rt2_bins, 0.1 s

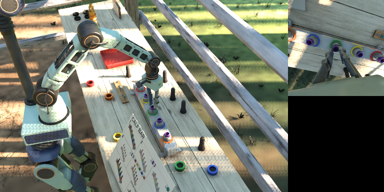R 535 55 120, 0 0 -100, -62 79 0, 24. Base. Camera 309 -1188 1268, 11 75 -65, 98 -19 -5

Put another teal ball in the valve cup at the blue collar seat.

0 126 133 133 128 128 132 205 128 128 128
